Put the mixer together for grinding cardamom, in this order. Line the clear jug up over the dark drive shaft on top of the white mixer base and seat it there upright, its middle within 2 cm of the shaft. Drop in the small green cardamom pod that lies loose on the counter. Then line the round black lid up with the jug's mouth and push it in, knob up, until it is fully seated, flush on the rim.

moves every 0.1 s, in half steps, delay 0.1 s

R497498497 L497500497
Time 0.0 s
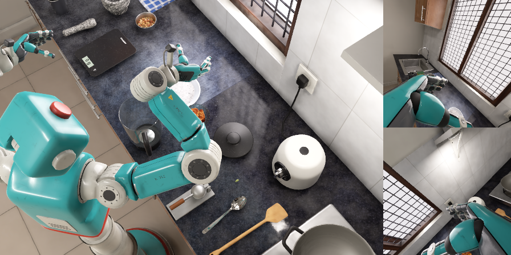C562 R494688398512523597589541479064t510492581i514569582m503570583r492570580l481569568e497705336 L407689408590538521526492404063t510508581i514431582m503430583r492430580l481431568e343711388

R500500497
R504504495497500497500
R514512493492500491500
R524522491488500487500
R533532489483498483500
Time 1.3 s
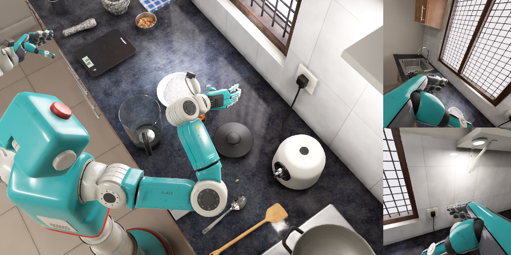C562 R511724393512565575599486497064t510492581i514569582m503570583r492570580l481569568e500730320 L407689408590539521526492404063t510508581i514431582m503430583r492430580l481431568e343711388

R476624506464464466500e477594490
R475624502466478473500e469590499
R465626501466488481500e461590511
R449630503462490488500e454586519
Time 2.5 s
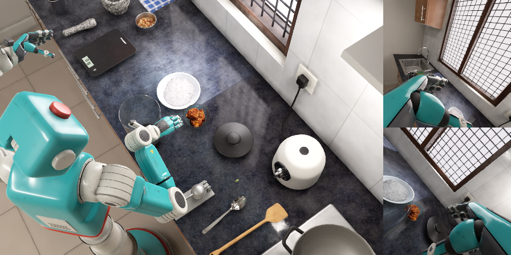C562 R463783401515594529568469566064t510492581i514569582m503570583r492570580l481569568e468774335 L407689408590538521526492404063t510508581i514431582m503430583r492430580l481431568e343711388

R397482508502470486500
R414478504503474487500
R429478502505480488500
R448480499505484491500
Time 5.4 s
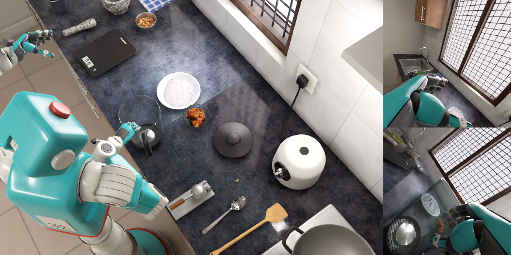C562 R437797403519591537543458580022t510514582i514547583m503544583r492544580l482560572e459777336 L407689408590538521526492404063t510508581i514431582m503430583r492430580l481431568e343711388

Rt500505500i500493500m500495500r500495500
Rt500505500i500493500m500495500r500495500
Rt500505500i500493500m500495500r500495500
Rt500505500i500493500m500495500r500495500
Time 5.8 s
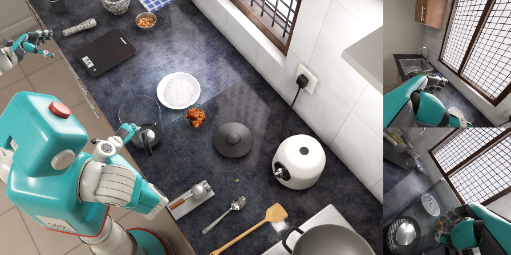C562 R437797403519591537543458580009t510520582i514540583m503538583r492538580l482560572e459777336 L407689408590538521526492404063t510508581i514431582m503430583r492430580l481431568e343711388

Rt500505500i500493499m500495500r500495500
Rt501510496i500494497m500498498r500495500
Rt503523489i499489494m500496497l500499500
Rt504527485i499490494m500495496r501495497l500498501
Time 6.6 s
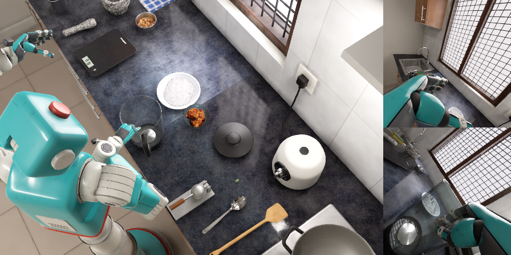C562 R437797403519591537543459580000t511525581i514533582m504533581r493532580l482557573e459777336 L407689408590538521526492404063t510508581i514431582m503430583r492430580l481431568e343711388

Rt502522488i499490495m500495497r500496498l500501500
hold
Rl500502499
Rt501522488r500496498
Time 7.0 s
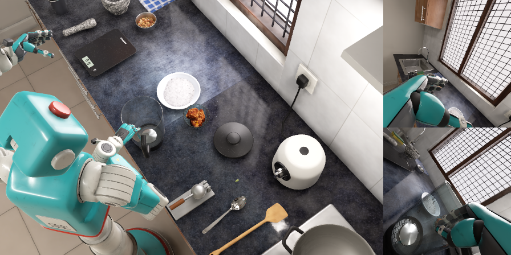C562 R437797403519591537543459580000t511525581i513533582m503533581r492532580l482556573e459777336 L407689408590538521526492404063t510508581i514431582m503430583r492430580l481431568e343711388

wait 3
R501496496
R502496494
Rr501495497
hold
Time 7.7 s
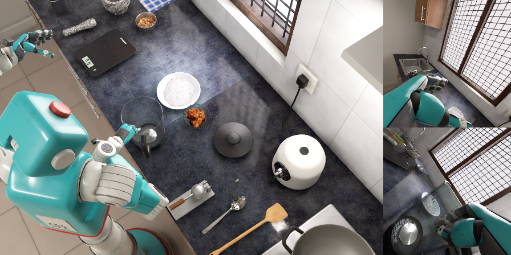C562 R437797402519591537543459580000t511525581i513533582m503533581r492532580l481557573e460777336 L407689408590538521526492404063t510508581i514431582m503430583r492430580l481431568e343711388

hold
Rt501523487
Rt502526484i499487493m500494496r501494497l501501500
Rt503529481i499486492m500493496
Rt503530479i499485491m501492495r502493496l501500500
Rr503493496
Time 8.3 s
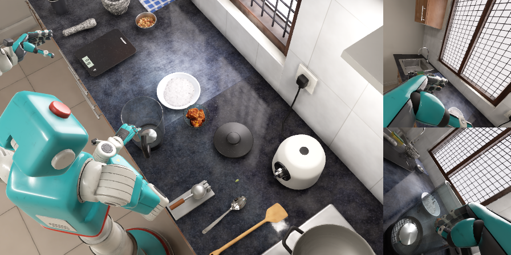C562 R437797402519591537543459580000t511525581i514533582m504533581r491531580l481558573e460777336 L407689408590538521526492404063t510508581i514431582m503430583r492430580l481431568e343711388

Rr503492496
R500496497501502498500r502493496
Rr500494496
hold
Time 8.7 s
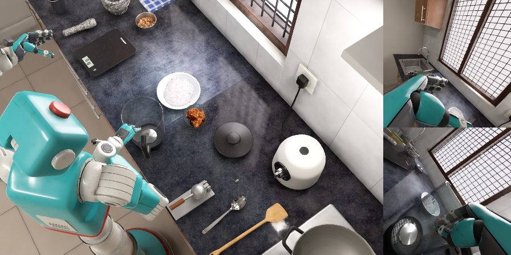C562 R437797402519591537544458580000t511525581i514533582m503532581r493532580l482557573e459777336 L407689408590538521526492404063t510508581i514431582m503430583r492430580l481431568e343711388

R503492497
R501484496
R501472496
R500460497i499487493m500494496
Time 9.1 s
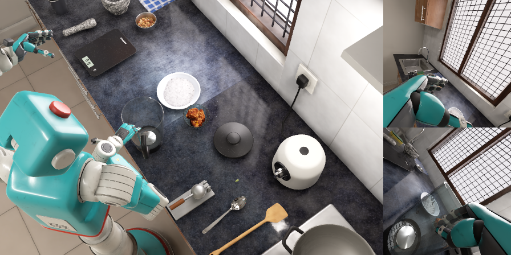C562 R437795402519591536544459580000t511524581i513532581m503532581r492531579l481557573e459777336 L407689408590538521526492404063t510508581i514431582m503430583r492430580l481431568e343711388

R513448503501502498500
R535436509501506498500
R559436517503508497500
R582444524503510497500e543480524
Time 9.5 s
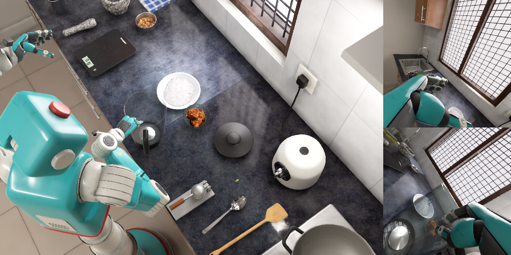C562 R443783405520591536547459578000t511524581i514533582m504532581r492531580l481557573e462776339 L406689408590538521526492404063t510508581i514431582m503430583r492430580l481431568e343711388

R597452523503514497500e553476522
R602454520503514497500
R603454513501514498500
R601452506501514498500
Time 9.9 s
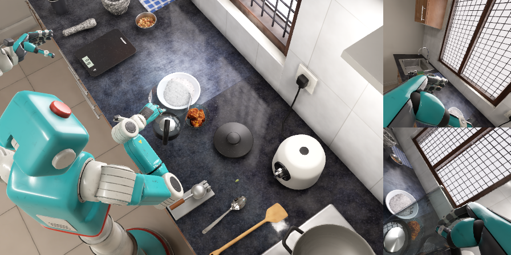C562 R465775410524591533554459574000t511525581i514533582m504532581r492531579l481557573e473771342 L407689408590538521526492404063t510508581i514431582m503430583r492430580l481431568e343711388

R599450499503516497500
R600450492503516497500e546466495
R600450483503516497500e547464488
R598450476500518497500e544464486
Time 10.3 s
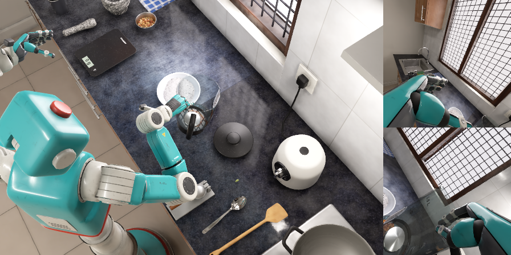C562 R487765409528591531562458567000t511525581i514533582m504532581r492531579l481557573e483764340 L407689408590538521526492404063t510508581i514431582m503430583r492430580l481431568e343711388

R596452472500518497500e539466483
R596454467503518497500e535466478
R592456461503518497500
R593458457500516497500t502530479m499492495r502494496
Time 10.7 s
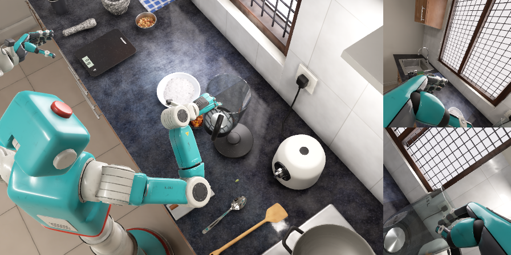C562 R508757403532591527570458558000t511525581i514533582m504532581r492531579l481557573e490757335 L407689408590539521526492404063t510508581i514431582m503430583r492430580l481431568e343711388

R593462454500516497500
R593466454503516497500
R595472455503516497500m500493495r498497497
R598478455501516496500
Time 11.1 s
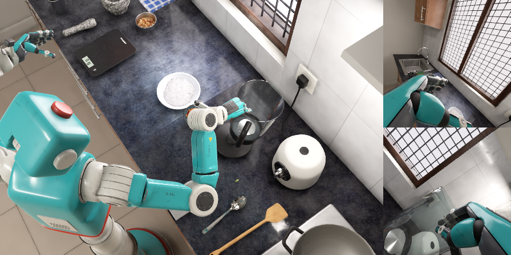C562 R529751394534591523576459550000t511525581i514533582m503532581r494531579l482557573e494752329 L407689408590538521526492404063t510508581i514431582m503430583r492430580l481431568e343711388

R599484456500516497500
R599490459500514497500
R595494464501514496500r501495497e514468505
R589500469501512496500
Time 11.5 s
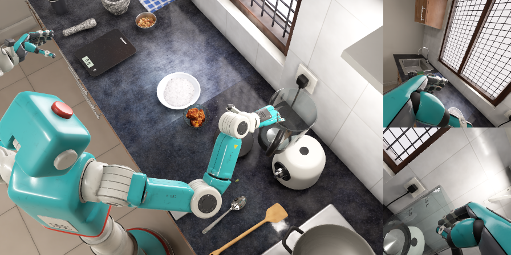C562 R550749386537591519581458542000t510525581i514533582m503532582r492533579l481557573e497746329 L407689408590538521526492404063t510508581i514431582m503430583r492430580l481431568e343711388

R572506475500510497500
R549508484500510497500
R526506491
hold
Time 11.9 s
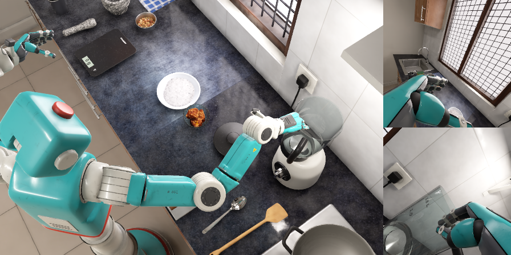C562 R563752383538591517583459536000t510525581i514533582m503532581r492532579l481557573e498742332 L407689408590539521526492404063t510508581i514431582m503430583r492430580l481431568e342711388

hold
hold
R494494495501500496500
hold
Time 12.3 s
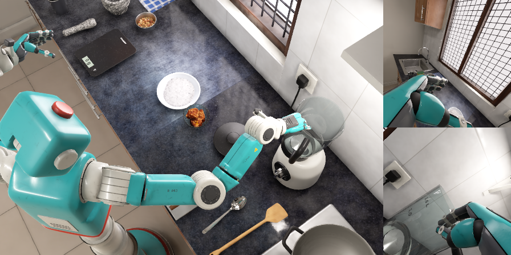C562 R563752383539591517583458536000t510525581i514533582m503532581r492533579l481557573e498742332 L407689408590538521526492404063t510508581i514431582m503430583r492430580l481431568e343711388

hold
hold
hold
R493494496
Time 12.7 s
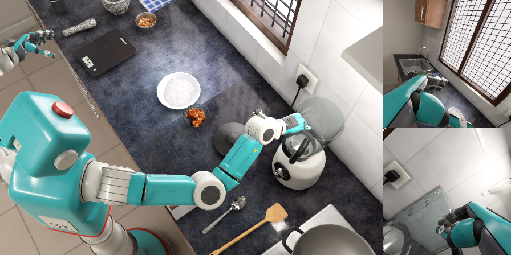C562 R563752383539591517583458536000t510525581i514533582m503532581r492533579l481557573e498742332 L407689408590539521526492404063t510508581i514431582m503430583r492430580l481431568e343711388

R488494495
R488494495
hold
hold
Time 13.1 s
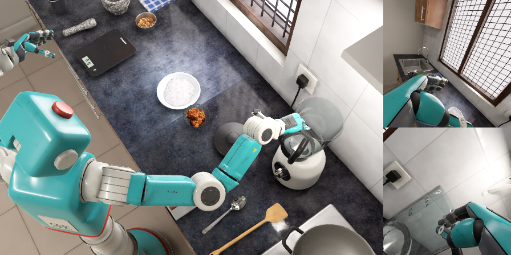C562 R563752383539591517583458536000t510525581i514533582m503532581r492533579l481557573e498743332 L407689408590538521526492404063t510508581i514431582m503430583r492430580l481431568e343711388

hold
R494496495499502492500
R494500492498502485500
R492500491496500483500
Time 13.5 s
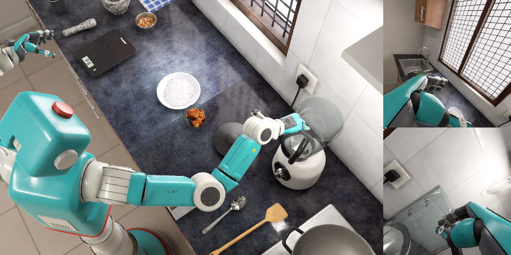C562 R563753383543589516581454536000t510525581i514533582m503532581r492533579l481557573e498744331 L407689408590539521526492404063t510508581i514431582m503430583r492430580l481431568e343711388

R491500489496498483500
R491502492498500487500
R492504493498500490500
R494504495i499487493
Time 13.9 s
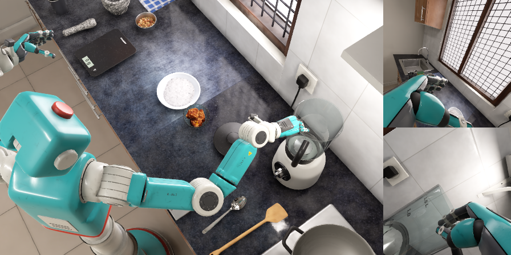C562 R562754382550586514577449538000t510524581i514533582m503532581r492533579l481557573e497746329 L407689408590538521526492404063t510508581i514431582m503430583r492430580l481431568e343711388

R495504496
R495504496
R495504496
R495506496
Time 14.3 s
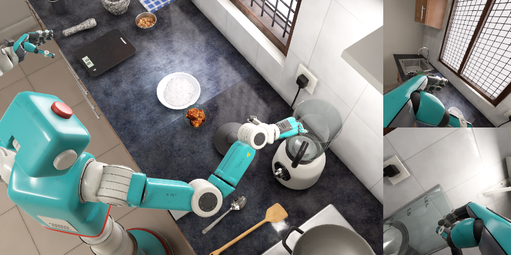C562 R562756382550585514577449538000t510525581i514533582m503533582r491533579l481557573e496747329 L407689408590538521526492404063t510508581i514431582m503430583r492430580l481431568e343711388

R497508497i499488494m501491494r502493496
R495494496
hold
Rt504529480i499487493m501492494r500495497
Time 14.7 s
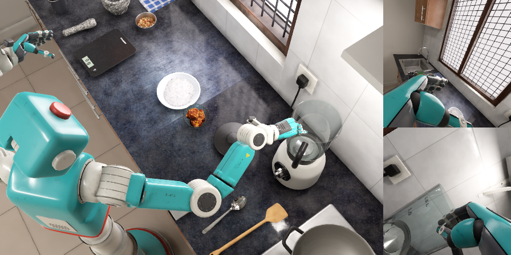C562 R562756381550585514577449538000t510525581i514534582m502533582r493534579l482557573e496747329 L407689408590539521526492404063t510508581i514431582m503430583r492430580l481431568e343711388

hold
hold
Rt504529481m500490493
hold
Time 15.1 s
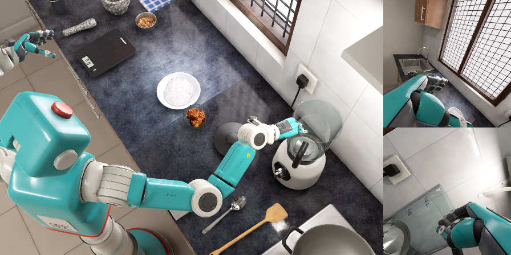C562 R562756382550585513577449538000t510525581i513534582m504533581r493534579l482557573e496747329 L407689408590539521526492404063t510508581i514431582m503430583r492430580l481431568e343711388

R495498496
R495500496
Rm501491494r500494497
R497500497
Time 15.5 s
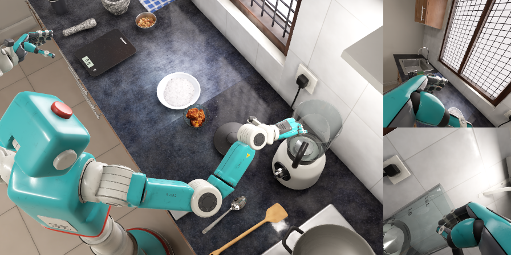C562 R562756381551585514577448538000t510526581i513534582m502533581r493534579l482557573e496747329 L407689408590538521526492404063t510508581i514431582m503430583r492430580l481431568e343711388

hold
hold
R497494497t504528481i499486493m501490493
hold
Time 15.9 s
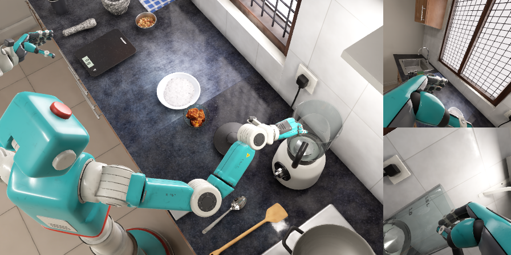C562 R562756382550585513577449538000t510526581i513534582m503533581r492534579l482557573e496747329 L407689408590538521526492404063t510508581i514431582m503430583r492430580l481431568e343711388

hold
Ri499487494m501491494
R493496496
R493494496
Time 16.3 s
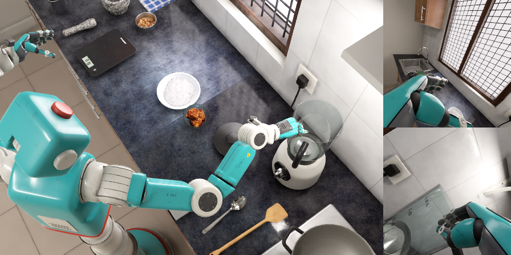C562 R562756382550585513577449538000t510525581i513534582m503533581r492534579l482557573e496747329 L407689408590538521526492404063t510508581i514431582m503430583r492430580l481431568e343711388

R495494496i499486493m500490493
hold
hold
Ri498488494r501494497
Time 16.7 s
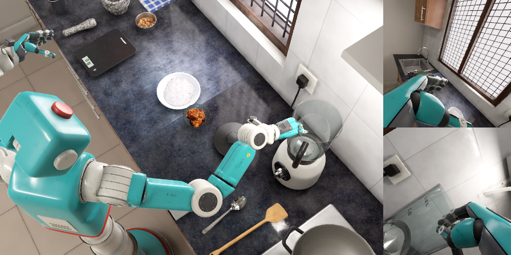C562 R562756382550585513577449538000t510525581i514533582m503533581r492534579l482557573e496747329 L407689408590539521526492404063t510508581i514431582m503430583r492430580l481431568e343711388

hold
hold
hold
Ri497489495r501493496
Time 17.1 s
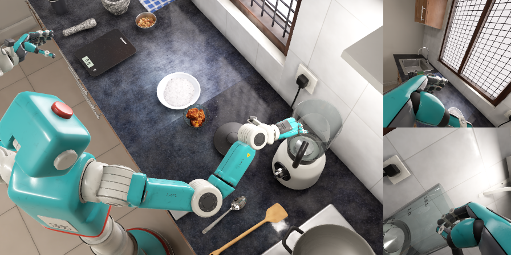C562 R562756382550585514577449538000t510525581i515533582m503533581r492534579l482557573e496747329 L407689408590538521526492404063t510508581i514431582m503430583r492430580l481431568e343711388

R495498496500500500500t502526485i498491496m500491494r501494497
Rt500512495i499496498m500496497r500498499
Rt500499500i499501500m500501500r500501500l500501500
Rt500498500i499503500m500503500r500503500l500503499
Rt500496500i500505500m500505500r500504500l500504499
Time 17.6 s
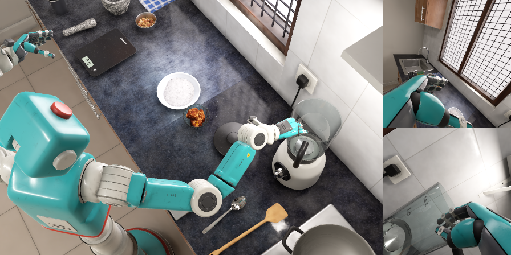C562 R562756381550586514577449538002t511523581i516535582m503534582r492534580l481557573e496747329 L407689408590538521526492404063t510508581i514431582m503430583r492430580l481431568e343711388

Rt499486500i501515500m500515501r500516501l500508497
Rt499474500i500529499m500524501r499523501
Rt499473500i499532499m500529501r500526501l501506497
Ri498519499m500521500l500504498
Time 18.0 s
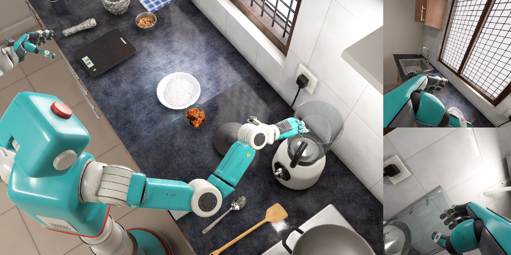C562 R562756381550585513577449538040t510505582i517556583m503553583r491553581l481565570e496747329 L407689408590538521526492404063t510508581i514431582m503430583r492430580l481431568e343711388

Rt500492499i498507499r501511499l500503498
Rm499504499r500507499
Ri499500500m499502500
Rl500502499
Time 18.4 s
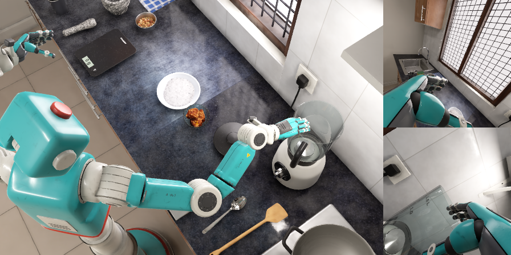C562 R562756381550585513577449538064t510492581i515570582m503569583r492569580l482567569e496747329 L407689408590539521526492404063t510508581i514431582m503430583r492430580l481431568e343711388

hold
hold
hold
hold
hold
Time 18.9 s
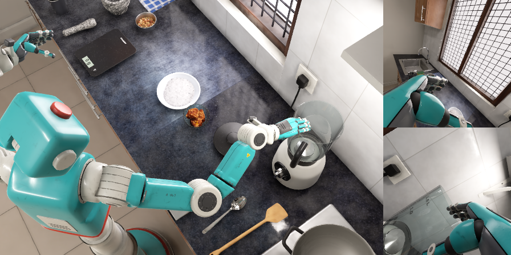C562 R562756381550585513577449538064t510492581i514569582m502570583r492570580l482569568e496747329 L407689408590538521526492404063t510508581i514431582m503430583r492430580l481431568e343711388

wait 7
R497486497
R497470497
R494456498
R491446495
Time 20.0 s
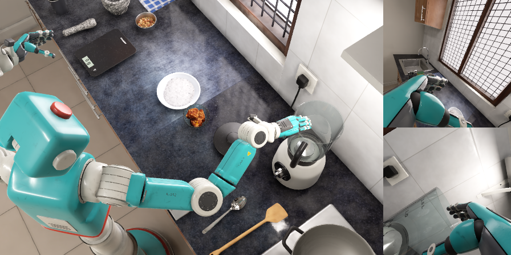C562 R562751382550585513577449538064t510492581i514569582m502570583r492570580l482569568e497745329 L407689408590538521526492404063t510508581i514431582m503430583r492430580l481431568e343711388

R488446492
R487454494501500498500
R490470494
hold
